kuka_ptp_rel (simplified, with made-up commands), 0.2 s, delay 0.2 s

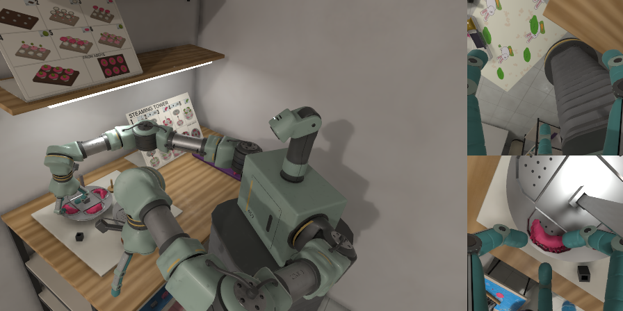R joints 93 41 -103 53 -120 96 38, 634 -450 901, 7 -15 -99, -56 81 -16, 46, tips 0 -31 133, 26 16 133, -27 16 133. L joints 113 20 -87 97 -108 120 -52, 450 49 1105, 0 0 -100, 0 -100 0, 142, tips 0 82 147, 71 -41 147, -71 -41 147. Torso joints 335. Base. Camera 522 495 1721, -43 -72 -55, -89 43 13

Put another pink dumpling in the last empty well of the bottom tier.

R: PTP_REL {A1 1.92, A2 4.42, A3 -1.13, A4 15.28, A5 -4.69, A6 5.39, A7 15.64}
R: GRIP(45.6)
L: PTP_REL {A1 0.00, A2 -0.05, A3 -0.02, A4 -0.07, A5 -0.01, A6 0.01, A7 -0.02}
